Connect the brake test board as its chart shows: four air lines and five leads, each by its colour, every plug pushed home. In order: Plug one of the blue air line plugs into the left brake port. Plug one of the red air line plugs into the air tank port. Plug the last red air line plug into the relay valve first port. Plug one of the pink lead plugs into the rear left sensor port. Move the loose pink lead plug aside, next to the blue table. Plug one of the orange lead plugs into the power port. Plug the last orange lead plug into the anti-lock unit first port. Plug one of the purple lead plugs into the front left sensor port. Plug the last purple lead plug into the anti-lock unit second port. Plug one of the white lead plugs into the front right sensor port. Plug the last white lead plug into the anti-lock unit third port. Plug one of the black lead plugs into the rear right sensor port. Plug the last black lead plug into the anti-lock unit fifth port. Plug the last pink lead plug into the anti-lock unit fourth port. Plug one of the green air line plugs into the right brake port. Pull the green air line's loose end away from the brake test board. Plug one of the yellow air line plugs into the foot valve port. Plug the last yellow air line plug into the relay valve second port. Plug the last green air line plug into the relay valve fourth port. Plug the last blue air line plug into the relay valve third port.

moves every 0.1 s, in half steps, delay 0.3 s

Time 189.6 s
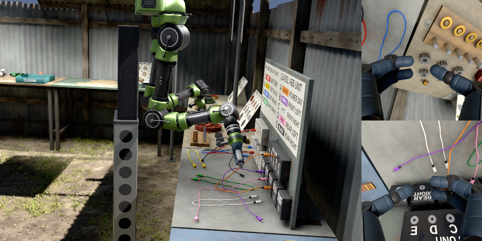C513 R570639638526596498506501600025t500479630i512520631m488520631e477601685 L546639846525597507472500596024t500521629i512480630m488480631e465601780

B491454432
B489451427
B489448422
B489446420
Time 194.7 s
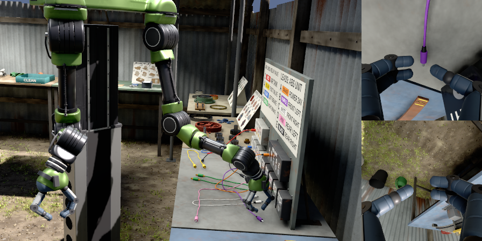C513 R413639513515596478583500555025t500479630i512520631m488520631e394601616 L588676614506599485593500537024t500521629i512480630m488480631e499600662

L503554502
L502538501
hold
L499504502
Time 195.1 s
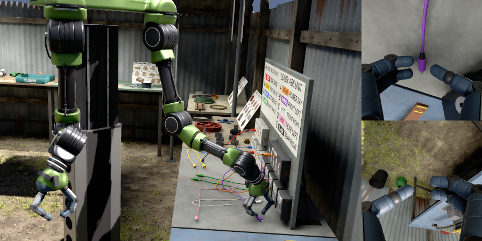C513 R413639513515596478583500555025t500479630i512520631m488520631e394601616 L589683614506599485593500537024t500521629i512480630m488480631e501599661

hold
hold
Lt500500501i500499501
Lt500496501i500504501m500505500
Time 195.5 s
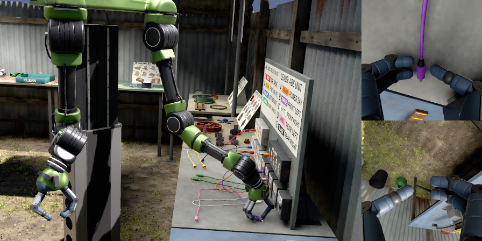C513 R413639513515596478583500555025t500479630i512520631m488520631e394601616 L589687614506599485593500537024t500521629i512480630m488480631e503598660

hold
Lt500495500i500505500m500505500
Lt500495500i500505500m500505500
Lt500495500i500505500m500505500
Lt500495500i500505500m500505500
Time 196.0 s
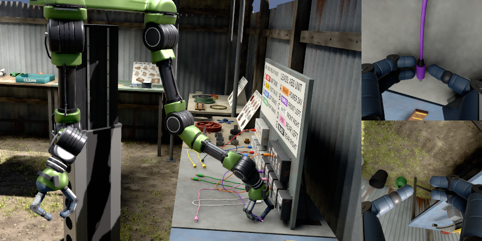C513 R413639513515596478583500555025t500479630i512520631m488520631e394601616 L589686614506599485593499537017t500518630i512483630m488484631e503598660

Lt500500501i500505500m500501499
Lt500497498i500502499m500503498
Lt500489493i500507496m500509495
Lt500483487i500511492m500514492
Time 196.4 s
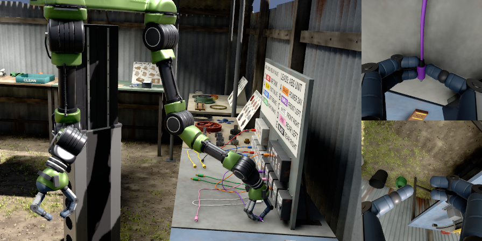C513 R413639513515596478583500555025t500479630i512520631m488520631e394601616 L589686614506599485593499537008t500513630i512488631m488488631e503598660

L499484502500498500500t500482486i500514492m500515491
L498456503
L495420511500490500500t500484489
L488394523500478500500t500485490
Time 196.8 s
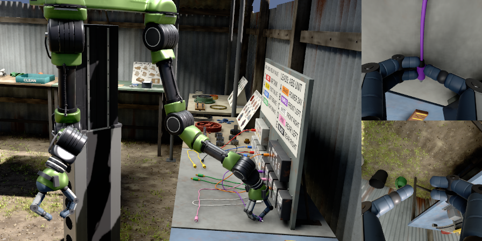C513 R413639513515596478583500555025t500479630i512520631m488520631e394601616 L589687614506599485593500537005t500511627i512489630m488488630e503598660

L483376534500464500500
L478368543500456500500
L476362551502452501500
L473358559502448501500
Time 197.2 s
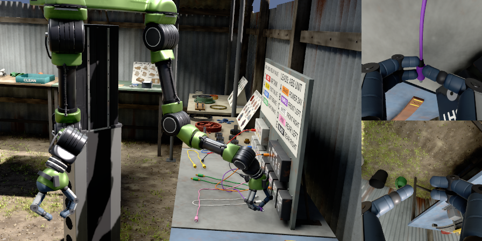C513 R413639513515596478583500555025t500479630i512520631m488520631e394601616 L589673616508599486590499544004t500509625i512489630m488488630e499600663

L474360569502446501500
L477366582500446500500
L485388604499446502500
L495420629501446503500
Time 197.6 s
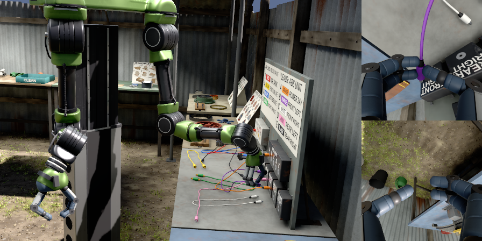C513 R413639513515596478583500555025t500479630i512520631m488520631e394601616 L585650625511599489574499567004t500509625i512489630m488488630e493601666

L509464642501446503500
L522506647502446501500
L535534637502448501500
L546544623502452501500
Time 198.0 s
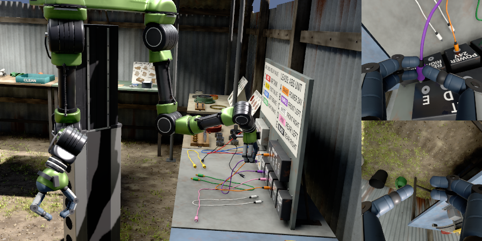C513 R413639513515596478583500555025t500479630i512520631m488520631e394601616 L583632643514599492549500587004t500509625i512489630m488488630e492601669

L554540595503462499500
L558530562503476499500
L551518532501488498500
hold
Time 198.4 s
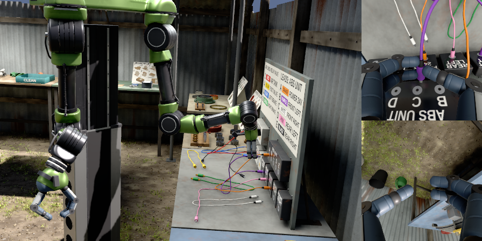C513 R413639513515596478583500555025t500479630i512520631m488520631e394601616 L589637665515599496522501598004t500509625i512489630m488488630e495601671

L511502505
hold
hold
L497498501
